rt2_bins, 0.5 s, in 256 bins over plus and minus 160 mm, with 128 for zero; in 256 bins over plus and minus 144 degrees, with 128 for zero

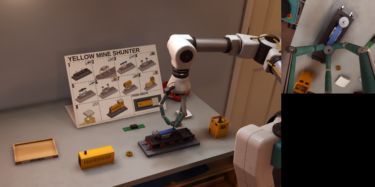R 482 -19 104, 0 0 -100, 99 -15 0, 22, tips 0 -16 199, 16 9 200, -15 9 199. Camera -419 768 878, 72 -50 -48, -54 -84 5

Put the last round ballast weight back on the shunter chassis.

0 128 129 125 128 128 128 245 128 128 128 128 128 128 128 128 128
